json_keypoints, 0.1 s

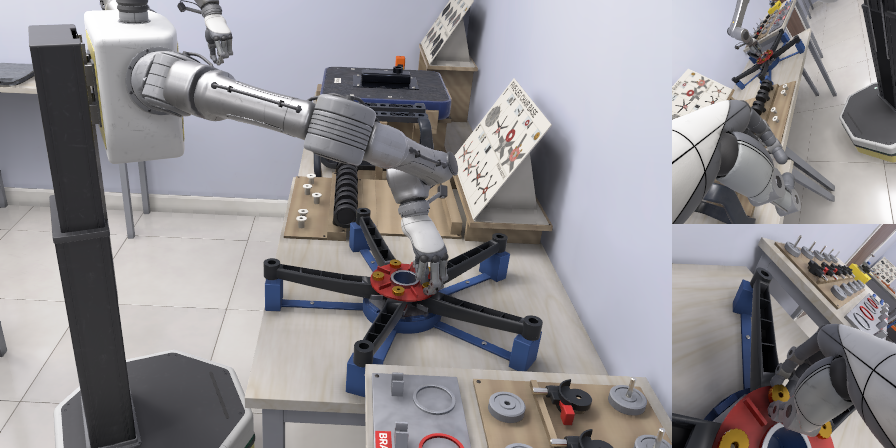R 545 -505 872, 0 0 -100, -6 -100 0, 15, tips 16 35 134, 27 66 136, 6 66 135, -11 46 60. L 366 579 1092, 0 0 -100, -17 99 0, 4, tips 17 -36 122, 19 -66 124, 7 -47 80, -11 -43 71. Base. Camera -117 -1516 1620, 36 81 -46, 92 -38 4
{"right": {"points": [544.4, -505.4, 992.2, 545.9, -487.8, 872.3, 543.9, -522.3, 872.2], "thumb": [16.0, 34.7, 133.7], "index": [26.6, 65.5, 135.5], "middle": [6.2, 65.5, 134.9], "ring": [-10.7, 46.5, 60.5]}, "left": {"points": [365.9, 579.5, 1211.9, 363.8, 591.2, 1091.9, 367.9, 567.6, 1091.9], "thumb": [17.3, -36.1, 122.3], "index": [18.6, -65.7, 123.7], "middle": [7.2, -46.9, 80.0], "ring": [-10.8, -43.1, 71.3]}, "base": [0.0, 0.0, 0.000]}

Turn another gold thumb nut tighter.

{"right": {"points": [540.2, -507.4, 991.7, 540.7, -496.6, 871.7, 539.5, -517.7, 871.7], "thumb": [16.0, 38.1, 132.8], "index": [26.2, 63.5, 135.0], "middle": [6.2, 64.4, 134.4], "ring": [-10.7, 45.8, 60.8]}, "left": {"points": [365.2, 579.4, 1212.2, 363.2, 590.9, 1092.2, 367.2, 567.7, 1092.3], "thumb": [17.1, -36.0, 122.3], "index": [18.3, -65.3, 123.6], "middle": [7.1, -47.0, 80.3], "ring": [-10.8, -43.3, 71.0]}, "base": [0.0, 0.1, 0.000]}
